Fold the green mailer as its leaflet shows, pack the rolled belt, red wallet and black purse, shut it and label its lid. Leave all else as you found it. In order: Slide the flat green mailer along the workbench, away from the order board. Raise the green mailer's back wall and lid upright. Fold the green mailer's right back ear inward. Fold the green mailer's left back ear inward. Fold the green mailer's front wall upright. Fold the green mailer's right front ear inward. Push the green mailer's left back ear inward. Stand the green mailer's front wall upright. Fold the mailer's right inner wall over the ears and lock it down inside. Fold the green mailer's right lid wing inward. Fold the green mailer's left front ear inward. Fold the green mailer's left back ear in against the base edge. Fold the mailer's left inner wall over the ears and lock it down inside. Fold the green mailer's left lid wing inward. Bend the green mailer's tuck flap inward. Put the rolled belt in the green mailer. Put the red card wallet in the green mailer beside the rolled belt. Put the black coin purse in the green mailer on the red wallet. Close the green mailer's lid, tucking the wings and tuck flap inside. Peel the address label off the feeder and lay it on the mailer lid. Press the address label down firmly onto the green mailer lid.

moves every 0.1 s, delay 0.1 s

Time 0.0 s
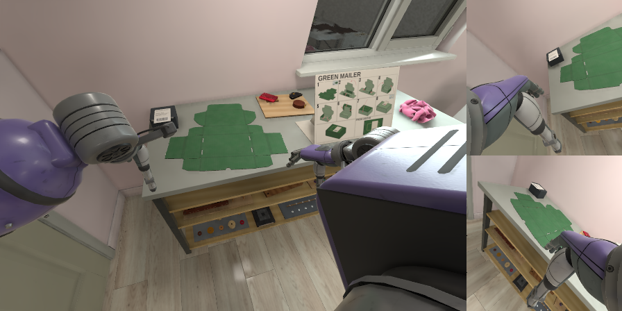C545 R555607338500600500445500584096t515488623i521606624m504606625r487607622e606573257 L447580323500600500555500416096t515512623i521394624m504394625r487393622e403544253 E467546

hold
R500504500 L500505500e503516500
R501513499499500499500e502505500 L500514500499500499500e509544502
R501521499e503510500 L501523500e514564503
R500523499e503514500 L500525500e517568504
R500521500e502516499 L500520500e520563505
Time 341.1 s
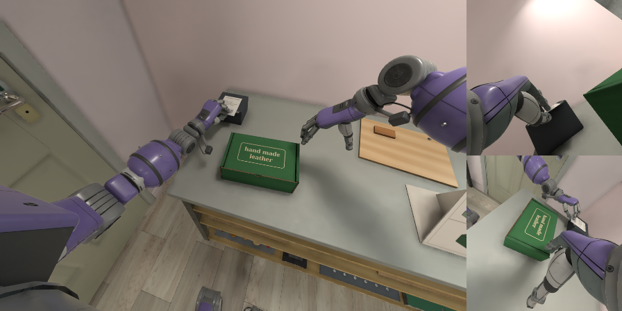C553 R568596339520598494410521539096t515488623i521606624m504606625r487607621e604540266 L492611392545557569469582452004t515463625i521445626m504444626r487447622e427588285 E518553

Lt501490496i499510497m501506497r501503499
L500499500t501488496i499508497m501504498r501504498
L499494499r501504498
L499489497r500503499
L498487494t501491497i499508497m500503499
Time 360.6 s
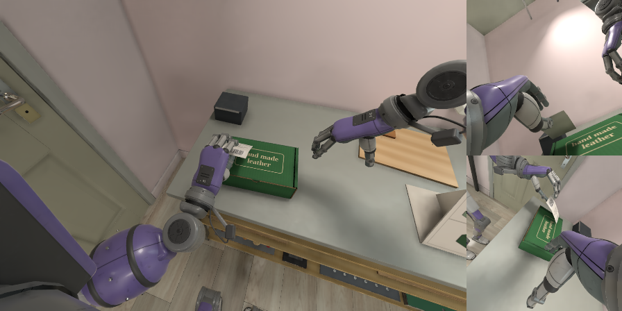C553 R568589322520598494410521539096t515488623i521606624m504606625r487606621e614536253 L503588327534546582494588453026t515475624i521434626m504434625r487433621e418595243 E518553

R498507512 L525500504498497501500
R497506512 L525500503499497500500e529511505
R497506512 L524500502499498500500
R497506512 L523501501t500499500
R498507511 L522502500499500500500
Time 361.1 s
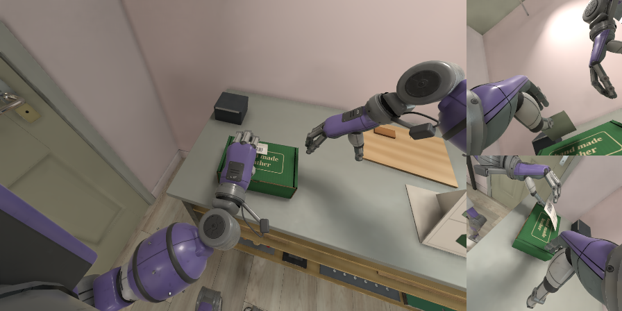C553 R567593328520598494410521539096t515488623i521606624m504606625r487606621e610538258 L516588329530549582496587450026t515475624i521434626m504434625r487433621e434601245 E518553

R498506510 L521501499499500500500
R498505509 L518502499
R498504508 L510501500
R498504507 L503500500
hold
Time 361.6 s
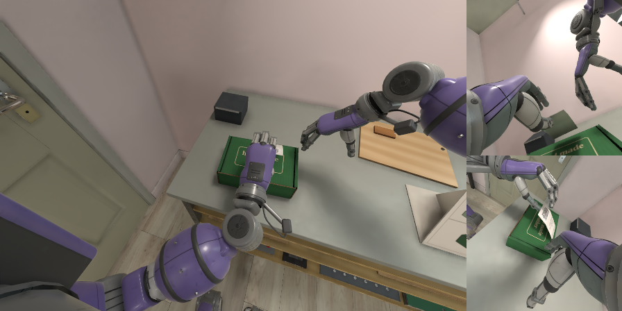C553 R566596333520598494410521539096t515488623i521606624m504606625r487606621e607540262 L524589329529549582496586450025t515474624i521434626m504434625r487433621e442603246 E518553

hold
Lt499500500
hold
hold
hold
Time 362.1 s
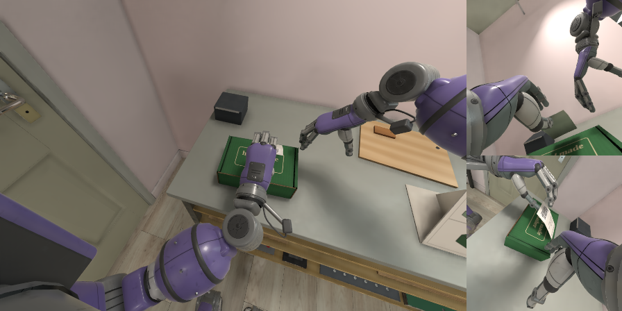C553 R566596334520598494410521539096t515488623i521606624m504606625r487606621e607540263 L524589329529549582496586450025t515474624i521434626m504434625r487433621e441603246 E518553

hold
hold
hold
hold
hold
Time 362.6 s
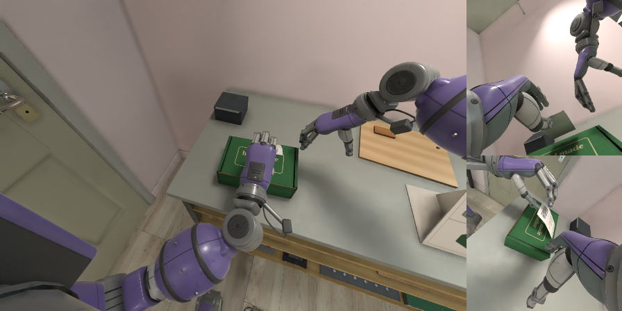C553 R566596334520598494410521539096t515488623i521606624m504606625r487606621e607540263 L524589329529549582496586450025t515474624i521434626m504434625r487433621e441603246 E518553

hold
hold
hold
Lt501500500
hold
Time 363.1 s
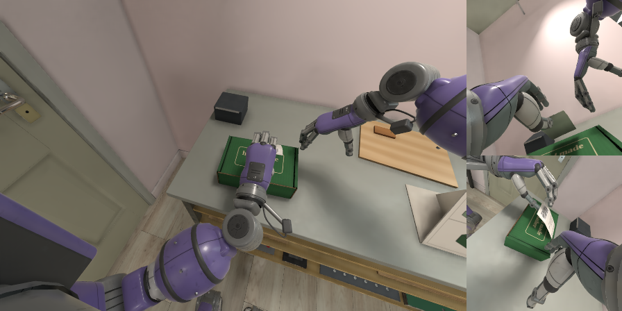C553 R566596334520598494410521539096t515488623i521606624m504606625r487606621e607540262 L524589329529549582496586450025t515474624i521434626m504434625r487433621e441603246 E518553

hold
hold
hold
hold
hold
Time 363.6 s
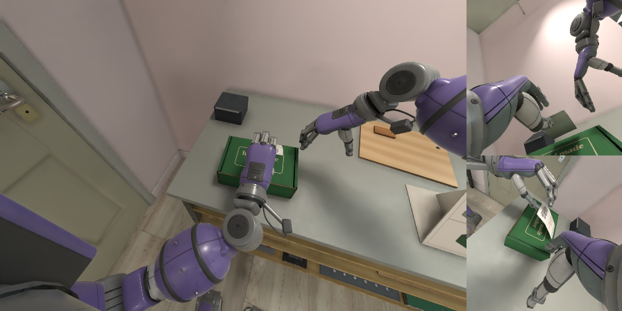C553 R566596334520598494410521539096t515488623i521606624m504606625r487606621e607540263 L524589329529549582496586450025t515474624i521434626m504434625r487433621e441603246 E518553

Lt499501500
hold
hold
hold
hold
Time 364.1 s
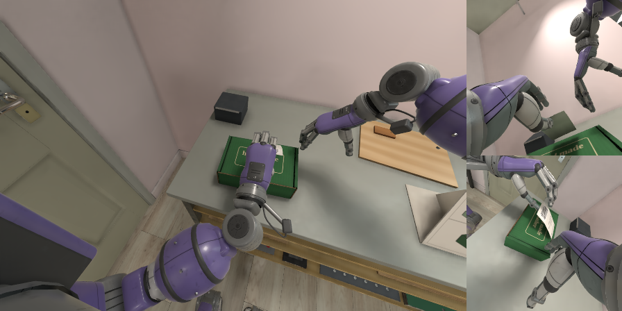C553 R566596334520598494410521539096t515488623i521606624m504606625r487606621e607540263 L524589329529549582496586450026t515475624i521434626m504434625r487433621e441603246 E518553

hold
Lt500499500
hold
hold
hold
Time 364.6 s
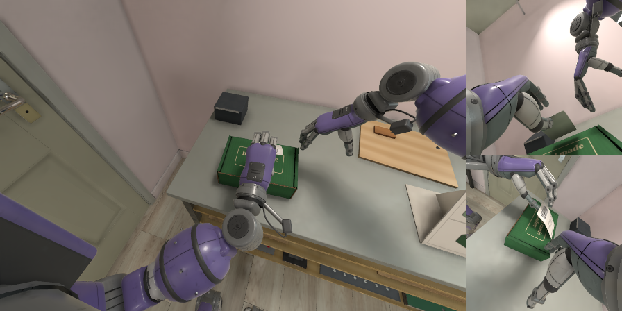C553 R566596334520598494410521539096t515488623i521606624m504606625r487606621e607540263 L524589329529549582496586450025t515474624i521434626m504434625r487433621e441603246 E518553

L499507498
R499501501 L498514496499500500500
R490503502 L497517495
R480505503 L498516495499500501500
R472507504e491501511 L499517496498500501500
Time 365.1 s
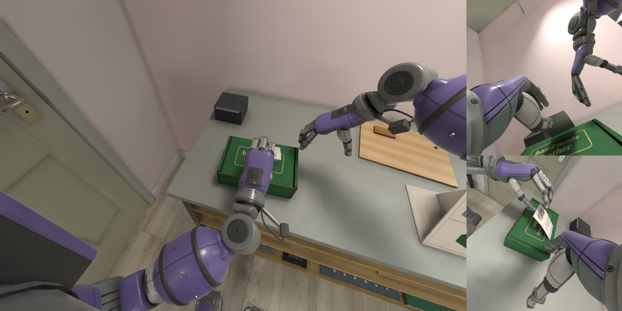C553 R563597334520598494410521539096t515488623i521606624m504606625r487606621e605541264 L523594327529550581495586449025t515474624i521434626m504434625r487433621e439602244 E518553

R469507504 L499517497
R469507504 L499516497499500500500
R471509504 L499515497499500500500
R479512503 L500509498t501500501
R489515502 L500503500
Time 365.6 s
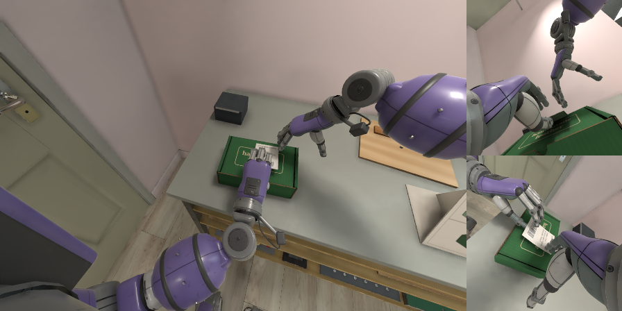C553 R548601337520598494410521539096t515488623i521606624m504606625r487606621e599543271 L523603325529552580495585447025t515474624i521434626m504434625r487433621e438602243 E518553

R496516500
R499515500
R500508500 L500500500t500501500
R501505499 Lt500501499
R501499499m499503501 Lt499501499
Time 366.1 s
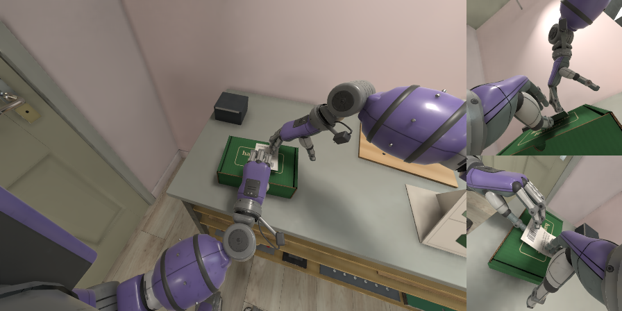C553 R546606337519598495410519539096t515488623i521606624m504604624r487606621e598545271 L523603326529552580495585447025t516474625i521434626m504434625r487433621e439602243 E518553

R498493500
R489491503 Lt499499500
R480494505e490494511 Lt500497500
R478500505m500499500
R481504505
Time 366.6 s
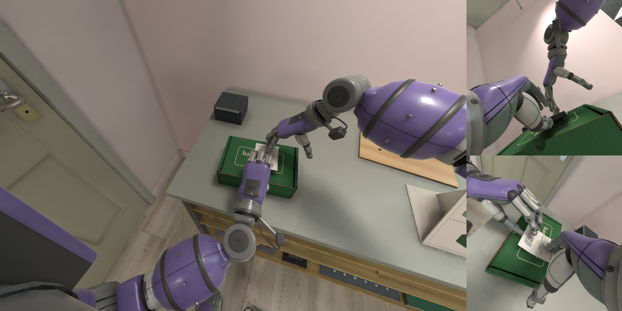C553 R540604338520598495410521539096t515488623i521606624m504607625r487606621e594544275 L523603325529552580495584447024t515473625i521434626m504434625r487433621e439602243 E518553

R488508503
R496511501
R500508500
R501505499m500501500
R502499498
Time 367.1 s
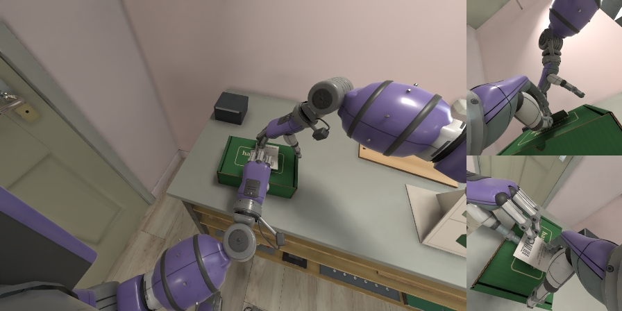C553 R536606340519598495410520539096t515488623i521606624m504605625r487606621e592545276 L523603325529552580495584447023t515472625i521434626m504434625r487433621e438602243 E518553

R503493497m500502500
R507492491
R510495484
R511501483
R509506486
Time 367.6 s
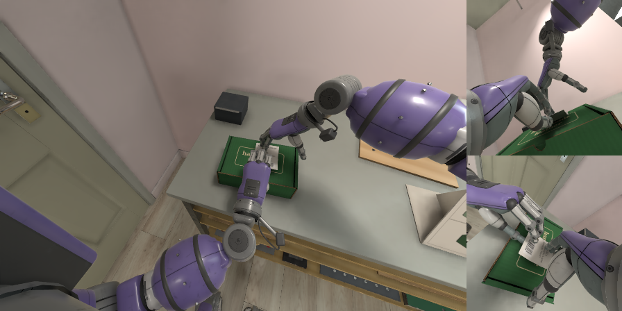C553 R539604335520598495410521539096t515488623i521606624m504607625r487606621e597544272 L523603325529552580495584447023t515472625i521434626m504434625r487433621e438602243 E518553

R505510492
R502511498
R500509500m500499501
R501508499m500500501
hold
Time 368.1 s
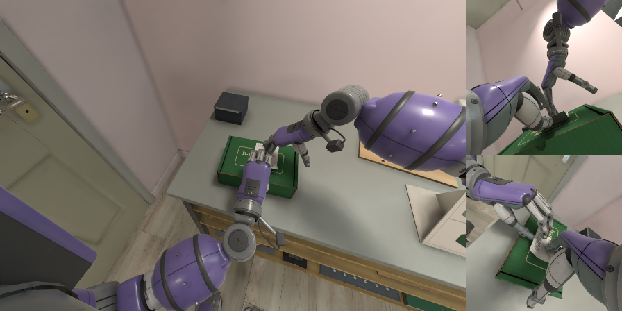C553 R540606333519598496410519539096t515488623i521606624m504605624r487606621e599546270 L523603325529552580495585447023t515472625i521434626m504434625r487433621e439602243 E518553

hold
Rm500502502
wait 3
R501508499498500497500m500503501
hold
Rm499503501
hold
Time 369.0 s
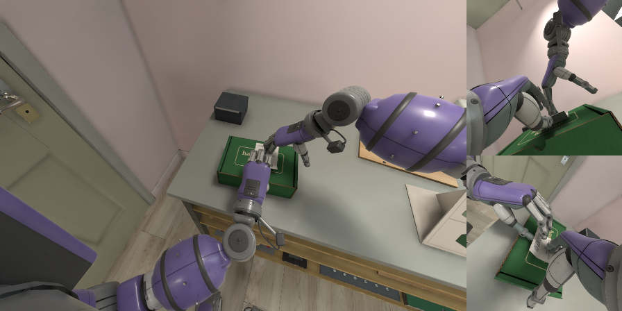C553 R540606332518598497410518539096t515488623i521606624m504605625r487606621e599546270 L523603325529552580495584447023t515472625i521434626m504434625r487433621e438602243 E518553

Rm499504500
hold
hold
Rm499505500
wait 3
L500499500t500506500i500494500m500494500r500494500
Rm499505500 L500498499t500511500i500489500m500489500r500489500
Rm499506500 L500498498
L499498497
L499498497
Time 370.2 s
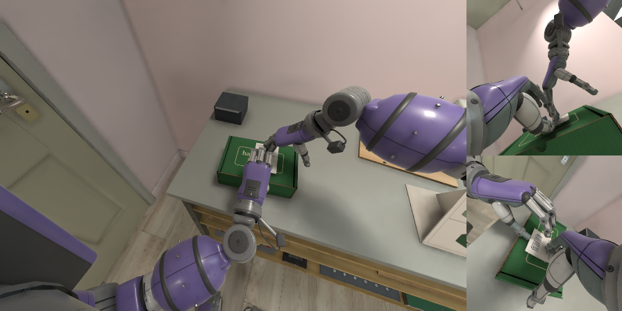C553 R540606332518598497410518539096t515488623i521606624m504606625r487606621e599546270 L523602324529552580495585447044t515482625i521424626m504424625r487423621e438602242 E518553

L499498497e497499501
L499498497
L499498497
L499499495
Rm499506500 L498499493
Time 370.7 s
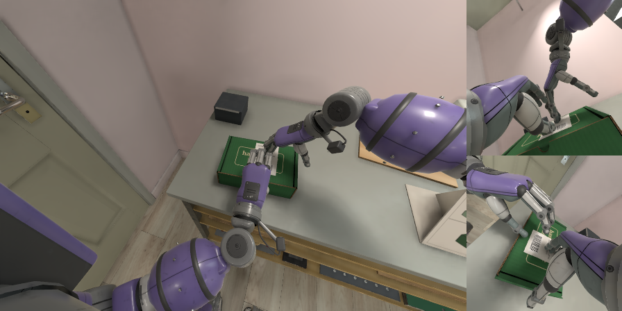C553 R540606332518598497410518539096t515488623i521606624m504606625r487606621e599546270 L522601322529552580495584447045t515483625i521423626m504423625r487423621e437602241 E518553

L498500492
Rm499507500 L498501491
L498501494
hold
L500500501
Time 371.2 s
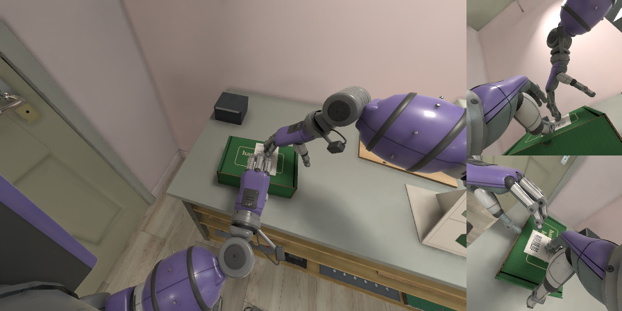C553 R540606332518598497410518539096t515488623i521606624m504606625r487606621e599546270 L521601318529552580495585447045t515483625i521423626m504423625r487423621e435601239 E518553

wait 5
Rm498508500
hold
hold
R501501501 L493492496
R501495503 L484483493
R499493511m499506499 L472483496
R499494518m501497500e488493514 L462486502
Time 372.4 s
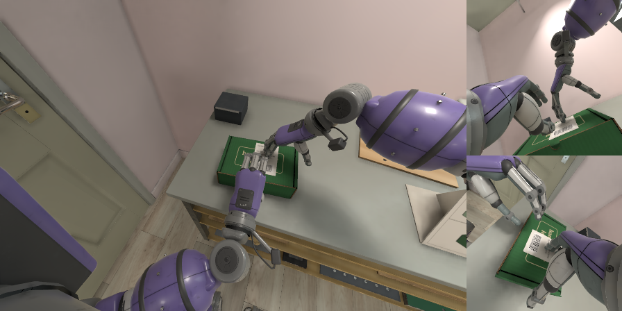C553 R541604334520598495410520539096t515488623i521606624m502614625r487606621e598545271 L515595316529552580495584447045t515483625i521423626m504423625r487423621e429599236 E518553

R500499521m502494500e487495514 L456491508
R501502520m501494500 L454494511
R500508513m501496500 L453495512
R500510506m500498500 L451495513e453469509
R500509500 L451495513e454464511
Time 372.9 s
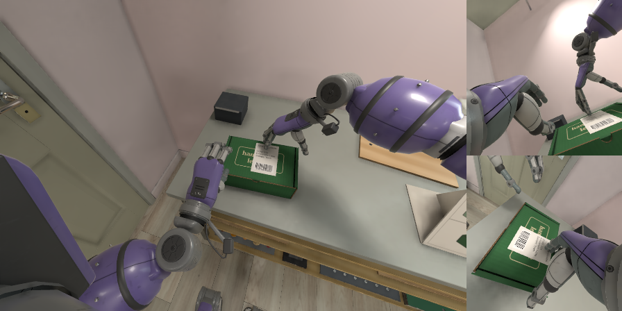C553 R540606342520598495410520539096t515488623i521606624m504606625r487606621e592545276 L490591321530552580495584447045t515483625i521423626m504423625r487423621e405587239 E518553

R501505498 L451495513
R500498496 L453496513
R497492492 L455496512
R491492485 L462496510
R486497477 L471497507e481468510
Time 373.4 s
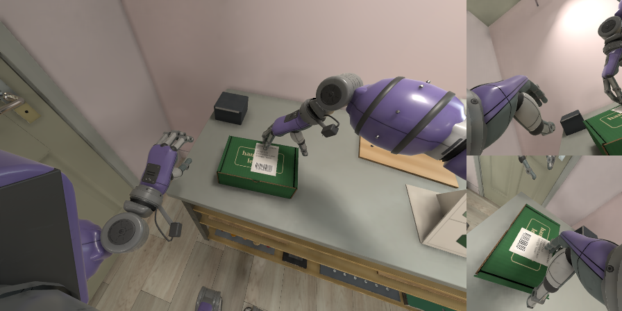C553 R539604338520598495410521539096t515488623i521606624m504606625r487606621e594544275 L466589328530552580495584447045t515483625i521423626m504423625r487423621e385564244 E518553

R484501475 L484499504
R486503477
R491509484
R496513493
R499509499
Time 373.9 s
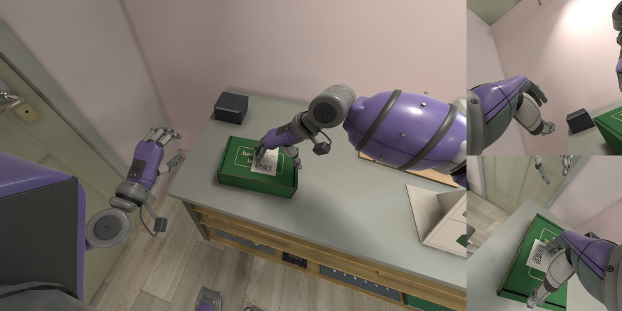C553 R533606329520598495410520539096t515488623i521606624m504605625r487606621e597546272 L462588329529552580495584447045t515483625i521423626m504423625r487423621e383560246 E518553

R500504499
R500498497m500503500
R499492494
R497492487e505493497
R496498481e507496494
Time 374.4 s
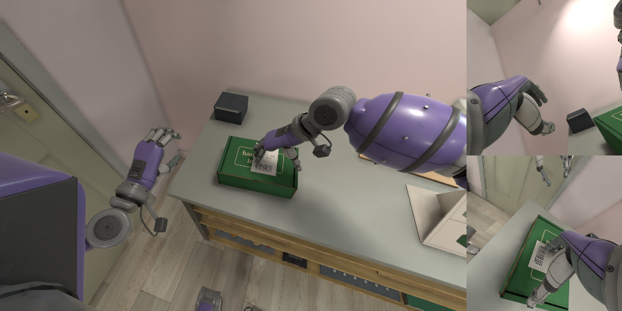C553 R532604326520598495410521539096t515488623i521606624m504607625r487606621e598544271 L462588329529552580495584447045t515483625i521423626m504423625r487423621e383560246 E518553

R497507486m500499500e504502495
R498513494e500506498
R499509499
R501504499
R502498499m500502501
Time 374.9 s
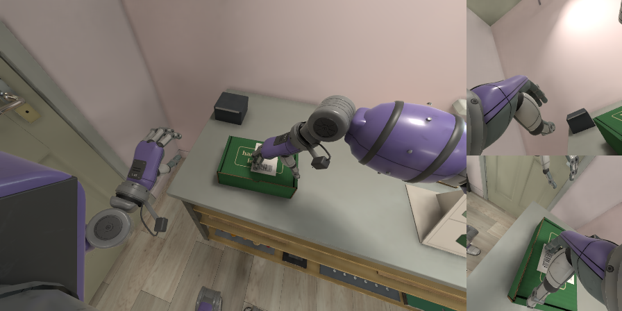C553 R531607323520598496410520539096t515488623i521606624m504605624r487606621e599546269 L462588329529552580495584447045t515483625i521423626m504423625r487423621e383560246 E518553

R504492499
R512491498
R520495495
R523500494m500499500
R519504496
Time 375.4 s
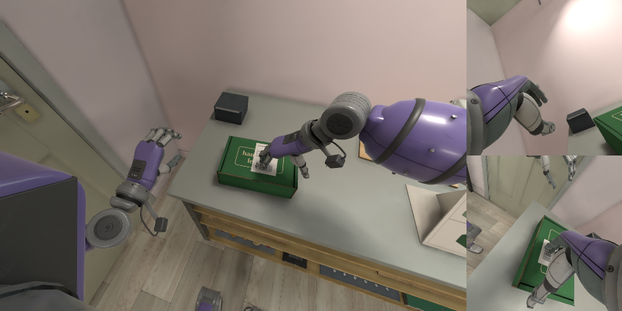C553 R538604321520598495410521539096t515488623i521606624m504607625r487606621e604544265 L462588329529552580495584447045t515483625i521423626m504423625r487423621e383560246 E518553

R511508498
R504511499
R501509499
R501504500
R502498502
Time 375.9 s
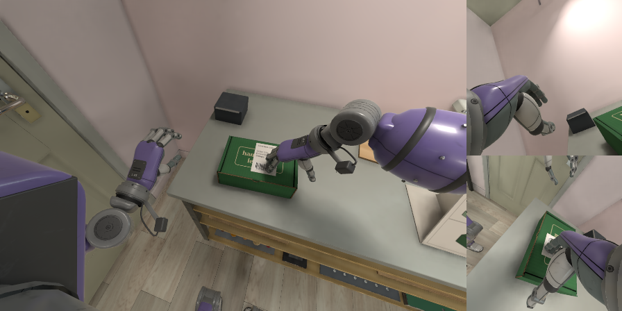C553 R541607320519598496410519539096t515488623i521606624m504606625r487606621e605545263 L462588329529552580495584447045t515483625i521423626m504423625r487423621e383560246 E518553

R502491505
R503491513
R504498519
R503507515e494500508
R502512507
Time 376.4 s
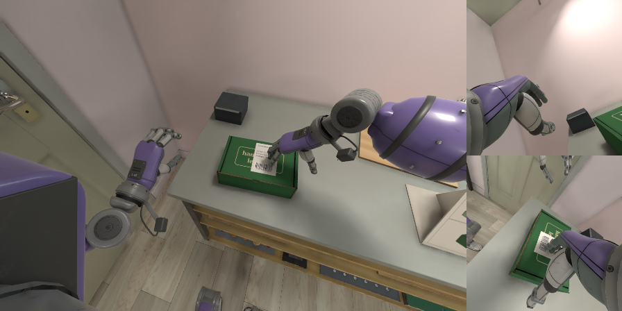C553 R543605326520598495410521539096t515488623i521606624m504606625r487606621e603544266 L462588329529552580495584447045t515483625i521423626m504423625r487423621e383560246 E518553

R501508501
R501506499
Rm499502500
hold
hold
Rm499503501
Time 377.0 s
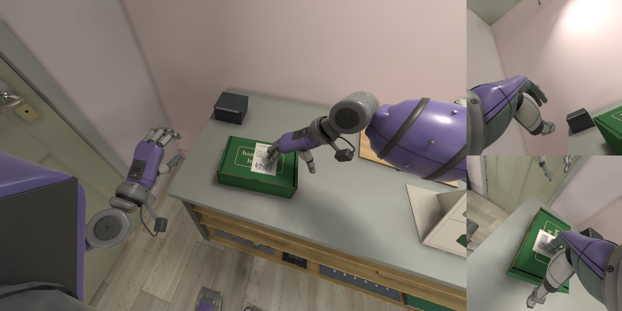C553 R543606327519598496410519539096t515488623i521606624m504605625r487606621e603544266 L462588329529552580495584447045t515483625i521423626m504423625r487423621e383560246 E518553

R501504500 Lt500501500i500499500m500499500r500499500
R501496499 L498499501t500507500i500493500m500494500r500494500
R501486499m499504501 L496497502t500512500i500488500m500488500r500488500
R506476498m500501500 L493496502t500517500i500484500m500484500r500484500
R515473494m500499500 L492496501t500518500i500484500m500482500r500482500
R525475489 L491496502t500518499i499486500m500482500r500484500
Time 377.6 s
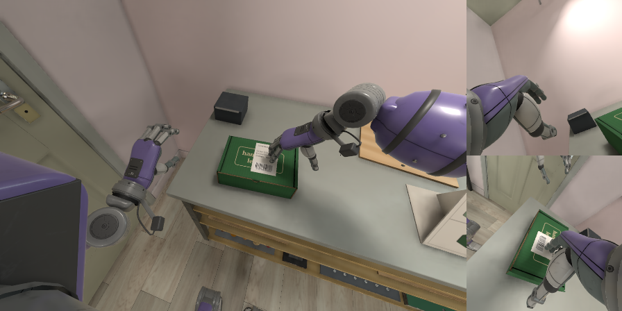C553 R545600326520598495410521539096t515488623i521606624m504608626r487606621e605540264 L460587329529552580495584447073t515497625i521409626m504409626r487409622e381556247 E518553

R534477486 L491496502t500512498i499491499
R538479484e520486472 L491496502i500493498r500493500
R539479483e519485471 L491495502i500496499
R537481484 L491496502
R537482484 L492497502
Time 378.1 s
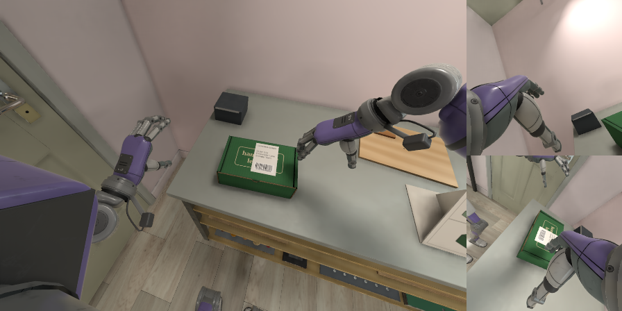C553 R563588318520598495410520539096t515487623i521606624m504607626r487606621e615534250 L455585330529552580495584447096t515512623i521394624m504394626r487393622e378549249 E518553

R532483487 L493496502
R523488490 L495497501e497490504
R514493494 L497499501e498493505
Le499498501
hold
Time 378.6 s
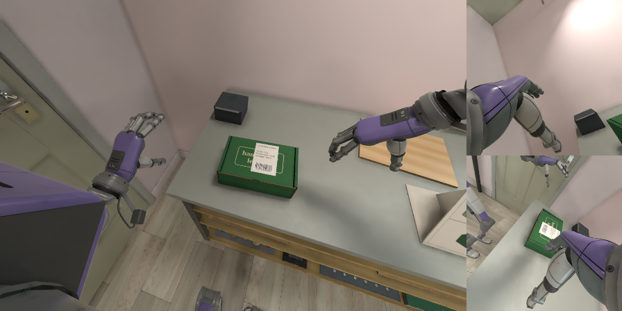C553 R576581313520598495410521539096t515487623i521606624m504607626r487606621e619532242 L453583331529552580495584447096t515512623i521394624m504394626r487393622e377545250 E518553

hold
hold
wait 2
L499500499
hold
hold
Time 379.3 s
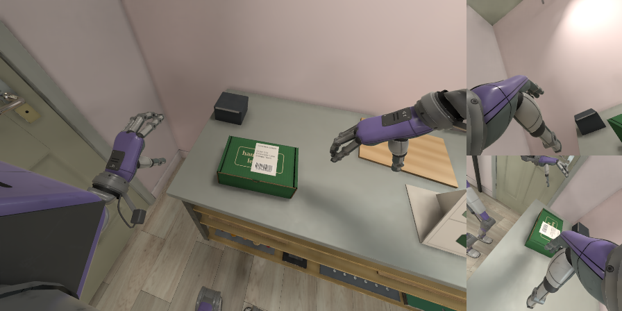C553 R575581313520598495410521539096t515487623i521606624m504607626r487606621e619532242 L452583331529552580495584447096t515512623i521394624m504394626r487393622e377545250 E518553

hold
hold
hold
hold
hold
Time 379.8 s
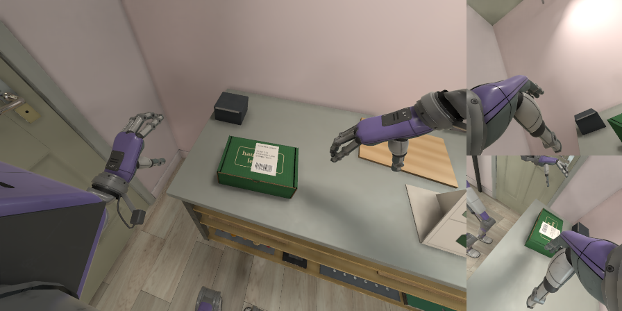C553 R575581313520598495410521539096t515487623i521606624m504607626r487606621e619532242 L452583331529552580495584447096t515512623i521394624m504394626r487393622e377545250 E518553

hold
hold
hold
hold
hold
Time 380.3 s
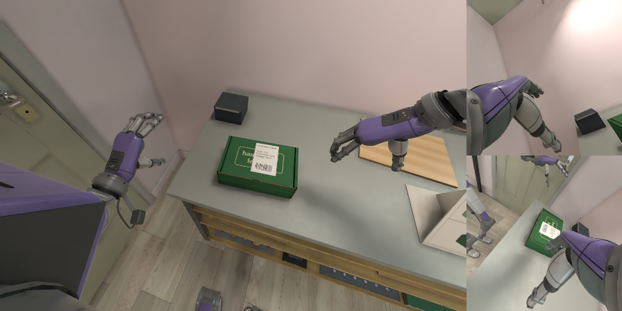C553 R575581313520598495410521539096t515487623i521606624m504607626r487606621e619532242 L452583331529552580495584447096t515512623i521394624m504394626r487393622e377545250 E518553

done
